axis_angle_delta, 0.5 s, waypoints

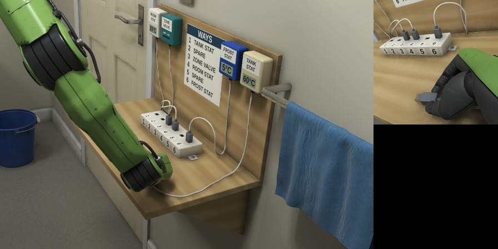R 188 -484 18, 50 57 -66, 75 -66 0, 5, tips 15 33 125, 15 62 125, 7 44 70, -10 40 61. Camera -755 -736 621, 89 14 -43, 18 -98 6

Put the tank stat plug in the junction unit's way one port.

position: 1.3 -0.4 3.1; rotation: -0.11 -0.30 0.95 6.2; gripper: 0.0; thumb: 0.0 0.5 -0.2; index: 0.1 -0.6 -0.2; middle: 0.0 0.0 -0.4; ring: 0.0 0.0 -0.3
